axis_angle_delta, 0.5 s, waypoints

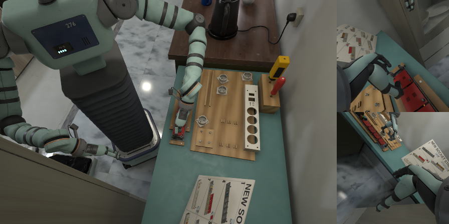R 439 -50 109, 0 0 -100, 47 88 0, 81, tips 13 -10 103, 18 89 104, 3 90 105. L 425 274 66, -10 -14 -99, -83 56 1, 30, tips 13 -10 91, 13 -69 91, 5 -37 62. Base. Camera 769 163 819, -50 12 -86, 38 92 -9

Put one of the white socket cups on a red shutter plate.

right position: 0.0 0.0 0.0; thumb: 0.0 0.0 0.0
left position: 0.0 0.1 0.0; gripper: 8.0; thumb: 0.1 1.9 1.3; index: 0.4 -2.0 1.4; middle: -0.2 -4.6 4.3
base: 0.0 0.0 0.0
